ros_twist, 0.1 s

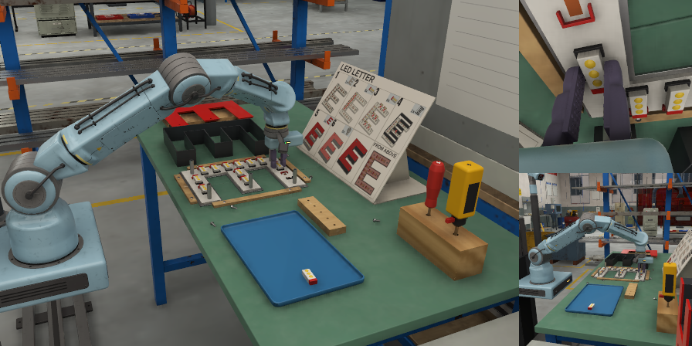R 694 81 21, 0 0 -100, -100 0 0, 19. Base. Camera 124 -1144 622, 35 83 -42, 92 -39 1

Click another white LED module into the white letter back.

twist: {linear: {x: -0.013, y: -0.005, z: 0.150}, angular: {x: 0.00, y: 0.04, z: 0.00}}
gripper: {position: 0.025}
cmd_vel: {linear: {x: 0.000, y: 0.000}, angular: {z: 0.00}}
